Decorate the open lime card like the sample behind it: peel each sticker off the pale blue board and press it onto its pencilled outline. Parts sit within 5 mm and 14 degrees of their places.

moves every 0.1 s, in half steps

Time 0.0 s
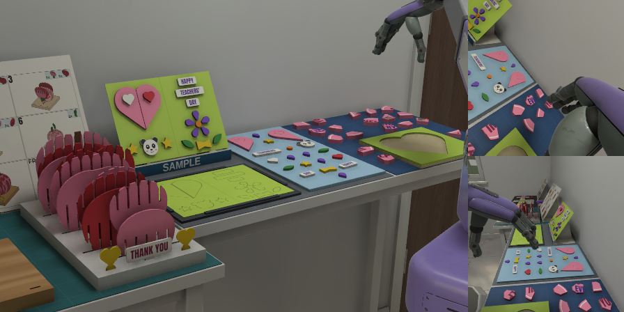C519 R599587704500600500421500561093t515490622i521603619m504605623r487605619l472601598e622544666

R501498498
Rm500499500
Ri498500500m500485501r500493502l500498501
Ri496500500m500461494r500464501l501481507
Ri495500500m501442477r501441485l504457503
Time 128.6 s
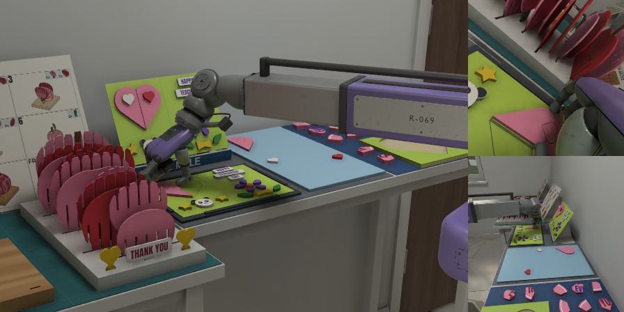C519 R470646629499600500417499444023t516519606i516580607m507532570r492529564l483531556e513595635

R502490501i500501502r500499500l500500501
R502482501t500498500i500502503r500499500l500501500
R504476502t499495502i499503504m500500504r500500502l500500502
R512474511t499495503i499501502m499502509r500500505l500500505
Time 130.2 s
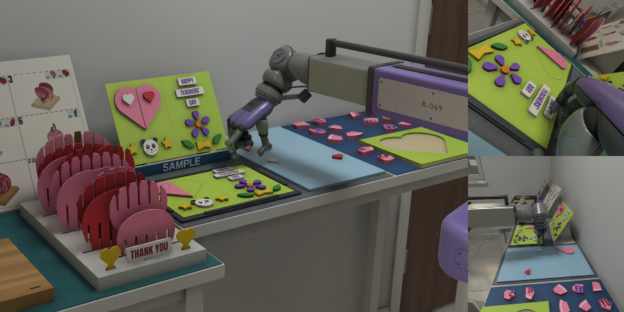C519 R514640668499600500418499443031t515513609i515582609m506536587r492531578l481532570e550590666

R553498601
R532498610
R512500613
R490500612
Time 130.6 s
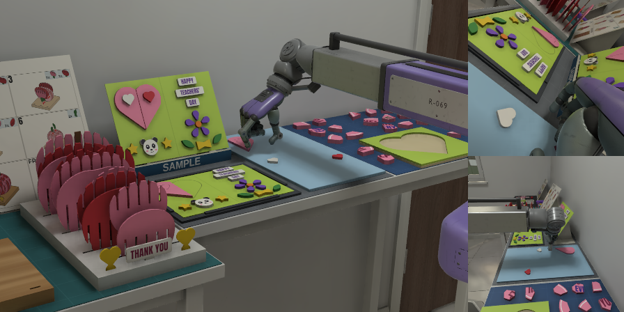C519 R519640690500600500418500443031t515513609i515582609m506536587r492531578l481532570e554590685

R474500608
R463502598
R460508583
R468514560
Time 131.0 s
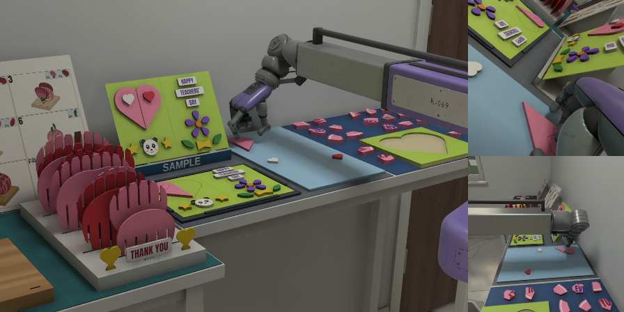C519 R512642709500600500418500443031t515513609i515582609m506536587r492531578l481532570e547591705

R476518540
R490512519
R497504505
hold
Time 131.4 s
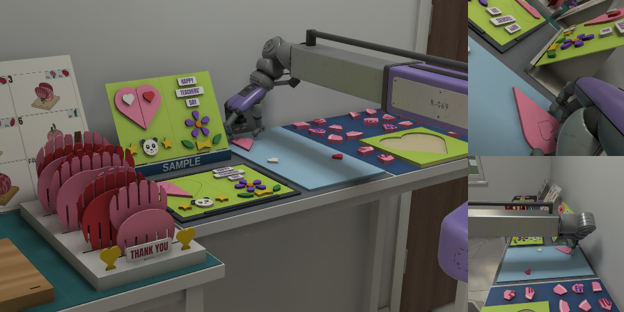C519 R510644713500600500418500443031t515513609i515582609m506536587r492531578l481532570e544593710

hold
R501506498500498500500
R501512498
R501514498
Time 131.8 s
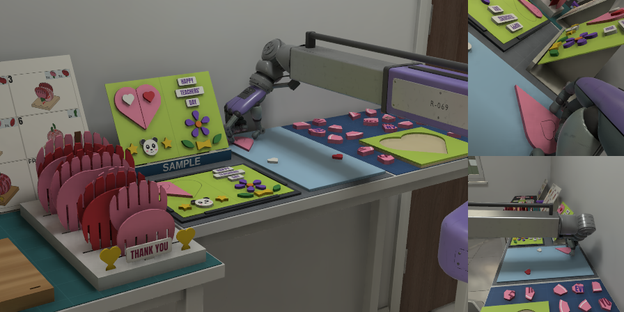C519 R509646713500600500418500442031t515513609i515582609m506536587r492531578l481532570e543594710

R501510498
hold
hold
Rt501502498i500499500
Rt501506497
